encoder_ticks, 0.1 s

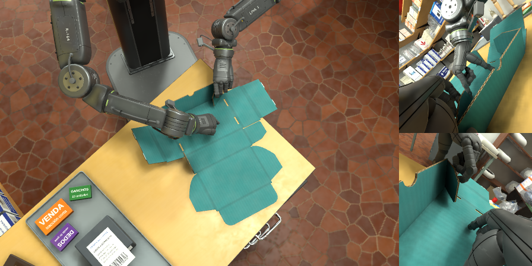R joints 62 22 -74 73 92 -61 -44, 534 -4 10, -7 0 -100, 9 100 0, 61, tips 13 -11 103, 13 89 104, 5 37 62, -9 34 55, -18 33 50. L joints 38 52 -71 130 5 -53 60, 450 83 40, 31 -17 -94, -83 43 -35, 23, tips 13 -13 90, 14 -61 92, 5 -37 63, -8 -34 56, -18 -33 50. Torso joints 642. Base. Camera 940 -221 1184, -31 16 -94, 42 91 1
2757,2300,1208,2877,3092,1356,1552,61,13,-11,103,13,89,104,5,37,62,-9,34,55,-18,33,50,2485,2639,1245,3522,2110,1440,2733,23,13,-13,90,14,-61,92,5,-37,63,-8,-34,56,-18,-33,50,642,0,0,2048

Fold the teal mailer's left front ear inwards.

2750,2296,1207,2864,3094,1359,1539,46,11,-5,105,13,93,102,5,37,62,-9,34,55,-18,33,50,2482,2621,1243,3520,2102,1425,2732,22,13,-13,90,15,-56,92,5,-37,63,-8,-34,56,-18,-33,50,642,0,0,2048
